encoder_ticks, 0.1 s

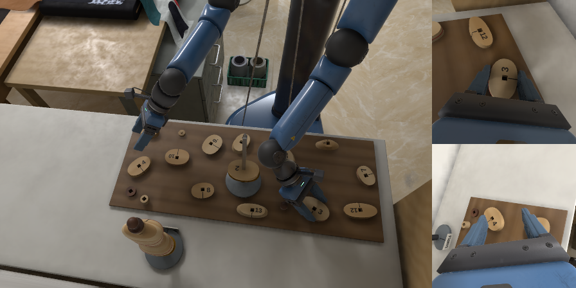R joints -2 8 79 -28 -50 -117, 622 -274 84, 62 -33 -71, -67 -69 -26, 73. L joints -11 22 48 -48 -79 -72, 547 288 27, 10 72 -68, 99 -13 0, 57. Torso joints 803. Base. Camera 883 218 891, -39 -29 -88, -50 86 -6
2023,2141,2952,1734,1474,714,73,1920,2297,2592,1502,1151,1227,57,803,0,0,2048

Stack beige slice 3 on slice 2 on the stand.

2020,2165,2910,1736,1503,647,73,1920,2281,2656,1515,1113,1198,49,803,0,0,2048
